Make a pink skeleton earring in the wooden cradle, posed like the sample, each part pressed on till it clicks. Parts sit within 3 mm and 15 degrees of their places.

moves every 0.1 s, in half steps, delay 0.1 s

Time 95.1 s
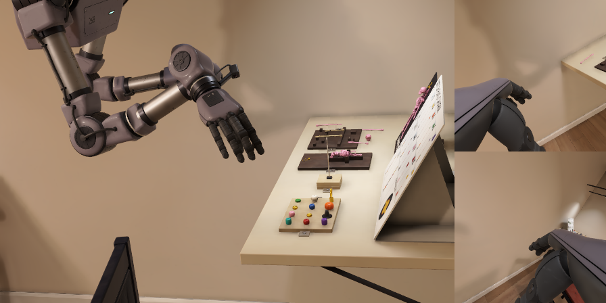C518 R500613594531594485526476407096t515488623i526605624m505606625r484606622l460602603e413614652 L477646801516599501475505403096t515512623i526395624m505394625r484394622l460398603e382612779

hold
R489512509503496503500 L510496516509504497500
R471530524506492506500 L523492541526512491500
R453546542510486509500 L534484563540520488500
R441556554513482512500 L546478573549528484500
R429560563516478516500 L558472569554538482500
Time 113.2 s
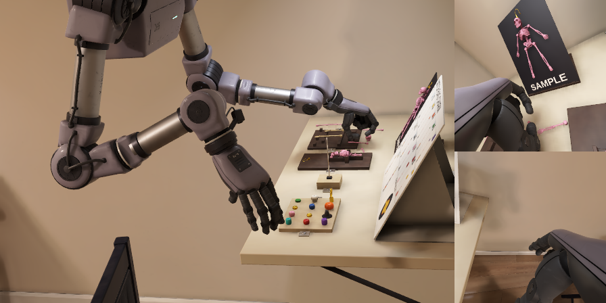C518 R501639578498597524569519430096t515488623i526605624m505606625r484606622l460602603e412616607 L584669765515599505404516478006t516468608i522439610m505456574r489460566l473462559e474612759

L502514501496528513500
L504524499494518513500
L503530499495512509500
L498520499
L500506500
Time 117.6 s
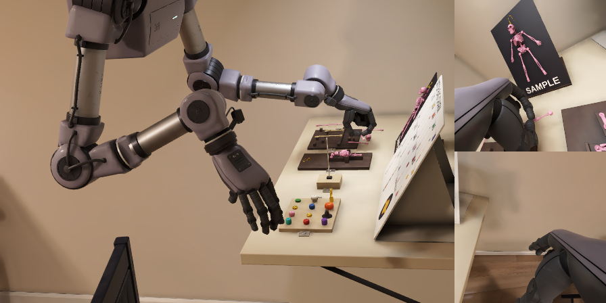C518 R501639578498597524569519430096t515488623i526605624m505606625r484606622l460602603e412616607 L584666763511599502403512481000t515463609i521449610m505455563r488458556l472460551e473611762

L473476485501470479500
L472488484498468480500
L470494484496466486500
L472498484494464494500
L473502485491464501500
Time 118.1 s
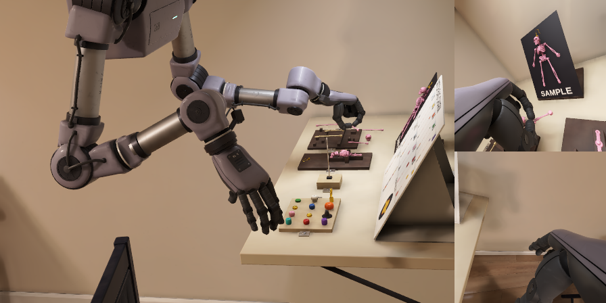C518 R501639578498597524569519430096t515488623i526605624m505606625r484606622l460602603e412616607 L577659759526596507415526454000t515463609i521449610m505455563r488458556l472460551e462614756

L475506485488468511500
L478508489488470517500
L482512490489472522500
L483518488490474524500
L484528491492478523500
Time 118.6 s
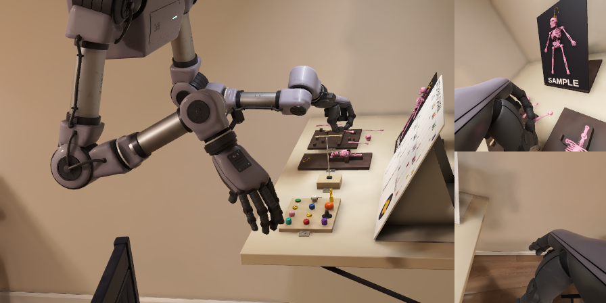C518 R501639578498597524569519430096t515488623i526605624m505606625r484606622l460602603e412616607 L570661755514599504431513428000t515463609i521449610m505455563r488458556l472460551e464617747

L488534492494480519500
L493536496496486511500
L495534496498492506500
L496520499
hold
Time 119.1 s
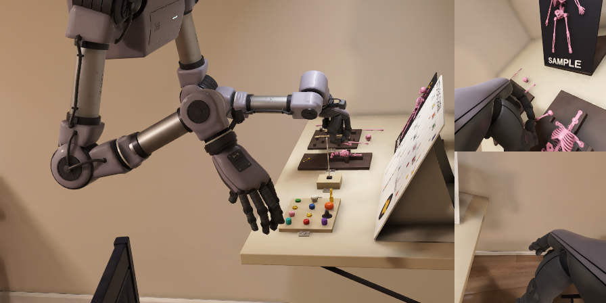C518 R501639578498597524569519430096t515488623i526605624m505606625r484606622l460602603e412616607 L566669753500600500443500418000t515463609i521449610m505455563r488458556l472460551e470618741

hold
hold
L493504496
L489506490501500498500
L491508491
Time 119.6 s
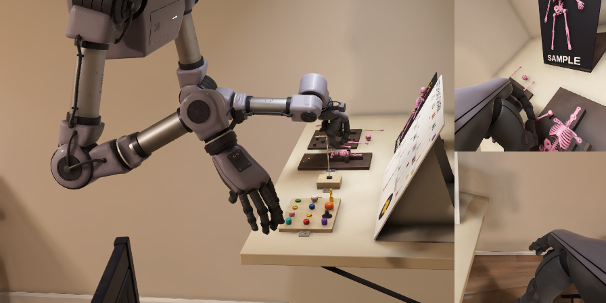C518 R501639578498597524569519430096t515488623i526605624m505606625r484606622l460602603e412616607 L565671753500600500443500418000t515463609i521449610m505455563r488458556l472460551e469618740

L495508496
hold
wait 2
L503500499
hold
hold
